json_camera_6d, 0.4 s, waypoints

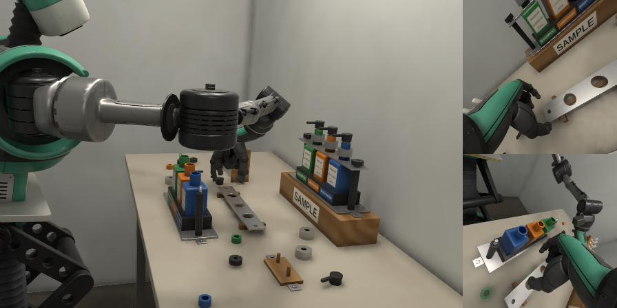R -2 51 1137, -6 96 27, -70 -23 67, 39, tips 15 10 124, 15 83 125, 6 44 74, -10 40 66, -21 39 59. L -14 69 1379, -5 96 28, -96 4 -29, 38, tips 15 -11 124, 15 -84 125, 7 -44 74, -10 -40 66, -21 -39 60. Base. Camera 1293, 6 -96 -27
{"right": {"position": [-0.002, 0.051, 1.137], "rotation": [-0.708, 0.148, -0.690, -0.703, -0.229, 0.673], "gripper": 0.039, "thumb": [0.015, 0.010, 0.124], "index": [0.015, 0.083, 0.125], "middle": [0.006, 0.044, 0.074], "ring": [-0.010, 0.040, 0.066], "little": [-0.021, 0.039, 0.059]}, "left": {"position": [-0.014, 0.069, 1.379], "rotation": [0.289, 0.284, -0.914, -0.956, 0.040, -0.290], "gripper": 0.038, "thumb": [0.015, -0.011, 0.124], "index": [0.015, -0.084, 0.125], "middle": [0.007, -0.044, 0.074], "ring": [-0.010, -0.040, 0.066], "little": [-0.021, -0.039, 0.060]}, "base": [0.000, 0.000, 0.000]}

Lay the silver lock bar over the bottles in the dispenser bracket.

{"right": {"position": [0.025, 0.073, 1.128], "rotation": [-0.995, -0.028, -0.097, -0.086, -0.277, 0.957], "gripper": 0.039, "thumb": [0.015, 0.010, 0.124], "index": [0.015, 0.083, 0.125], "middle": [0.006, 0.044, 0.074], "ring": [-0.010, 0.040, 0.065], "little": [-0.021, 0.039, 0.059]}, "left": {"position": [-0.014, 0.069, 1.380], "rotation": [0.280, 0.285, -0.917, -0.959, 0.041, -0.281], "gripper": 0.038, "thumb": [0.015, -0.011, 0.124], "index": [0.015, -0.084, 0.125], "middle": [0.007, -0.044, 0.074], "ring": [-0.010, -0.040, 0.066], "little": [-0.021, -0.039, 0.060]}, "base": [0.000, 0.000, 0.000]}
